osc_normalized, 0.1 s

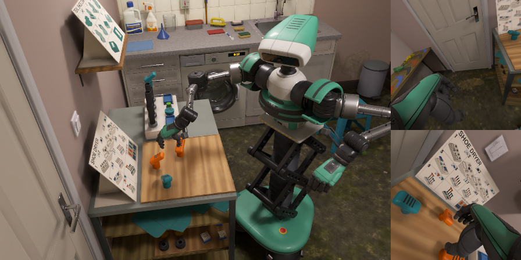R 582 -208 161, -14 -18 -97, 81 -58 -1, 59, tips 15 10 124, 21 84 126, 4 84 125, -12 85 122, -28 86 109. L 336 421 231, 1 -20 -98, -100 -3 0, 29, tips 15 -16 125, 15 -77 126, 7 -44 74, -10 -41 66, -21 -39 59. Base. Camera 1142 886 1118, -44 -68 -58, -81 58 -6

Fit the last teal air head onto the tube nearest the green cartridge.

[0.097, 0.093, -0.030, -0.052, 0.024, 0.083, -0.24, 0.000, 0.000, 0.000, 0.000, 0.000, 0.000, 0.000, 0.000, 0.000, 0.000, 0.000, 0.000, 0.000, 0.000, 0.000, 0.000, 0.000, 0.000, 0.000, 0.000, 0.000, 0.39, 0.000, 0.000, 0.000, 0.000, 0.000, 0.000, 0.000, 0.000, 0.000, 0.000, 0.000, 0.000, 0.000, 0.000, 0.000, 0.000, 0.000, 0.000]
